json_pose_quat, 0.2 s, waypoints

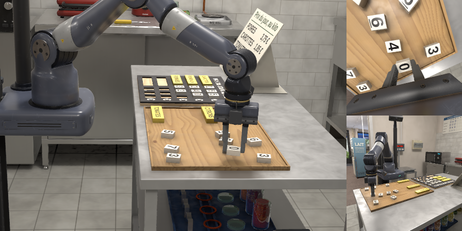R 561 -342 46, 1 0 -100, 97 -23 1, 35. Base. Camera 267 -1739 594, 9 95 -31, 100 -8 4
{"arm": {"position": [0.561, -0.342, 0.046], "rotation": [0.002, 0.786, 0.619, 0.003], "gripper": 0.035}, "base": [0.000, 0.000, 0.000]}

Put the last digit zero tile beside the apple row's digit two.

{"arm": {"position": [0.555, -0.303, 0.066], "rotation": [0.001, 0.780, 0.626, 0.003], "gripper": 0.026}}
